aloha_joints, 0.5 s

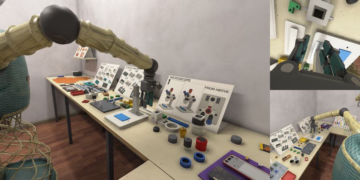R joints 114 44 48 78 -62 -70 -85, 865 -387 95, -3 8 -100, -96 -29 0, 40. Torso joints 553. Base. Camera 461 -1110 393, 40 88 -25, 91 -41 2
[1.985, 0.761, 0.834, 1.367, -1.076, -1.215, -1.477, 0.36, 0.553, 0.000, 0.000, 0.000]

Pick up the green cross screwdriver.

[1.958, 0.661, 0.920, 1.325, -0.962, -1.236, -1.416, 0.36, 0.551, 0.000, 0.000, -0.001]
